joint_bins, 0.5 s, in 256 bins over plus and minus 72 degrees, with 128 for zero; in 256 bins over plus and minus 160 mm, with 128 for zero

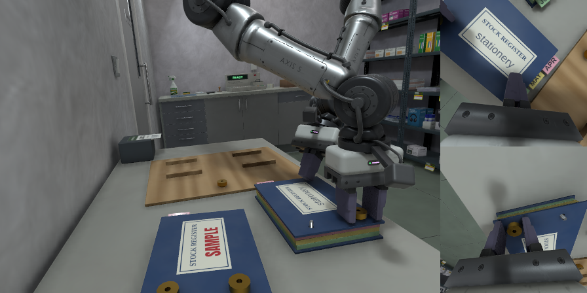R joints 32 -4 -19 29 8 -61 -136, 526 -140 899, 0 -1 -100, -50 -87 1, 33. L joints 51 1 -133 59 36 -2 -149, 375 -71 903, 7 -59 -81, -99 -12 0, 0. Torso joints 699. Base. Camera 725 -538 1119, -80 55 -25, 58 81 -7

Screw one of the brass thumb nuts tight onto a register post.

129 129 121 127 134 129 91 48 128 128 128 128 128 128 128 1 128 128 128 128
